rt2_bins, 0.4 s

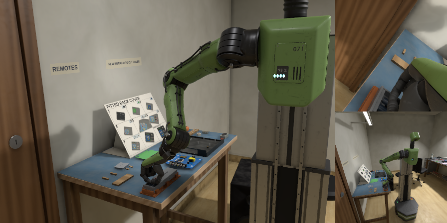R 139 -459 29, 1 -2 -100, 0 -100 2, 0, tips 17 41 105, 19 51 108, 6 45 62, -10 44 56. Base. Camera 973 80 534, -85 -47 -22, -48 88 -3

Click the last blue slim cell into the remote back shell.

0 128 128 129 128 128 128 255 128 123 130 127 134 130 128 127 131 128 127 130 128 128 128
